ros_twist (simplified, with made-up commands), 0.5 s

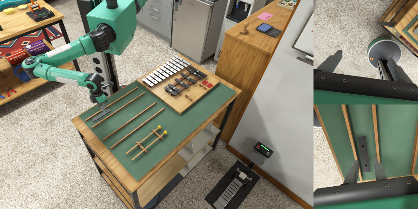R 203 -562 87, -1 0 -100, 90 -43 0, 34. L 402 397 311, 0 0 -100, 0 -100 0, 110. Base. Camera 788 -1220 1054, -22 62 -76, 94 33 0

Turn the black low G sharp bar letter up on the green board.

right_twist: {linear: {x: -0.018, y: -0.017, z: -0.009}, angular: {x: 0.00, y: 0.00, z: -0.05}}
right_gripper: {position: 0.034}
left_twist: {linear: {x: 0.001, y: 0.000, z: 0.000}, angular: {x: 0.00, y: 0.00, z: 0.00}}
left_gripper: {position: 0.110}
cmd_vel: {linear: {x: 0.000, y: 0.000}, angular: {z: 0.000}}
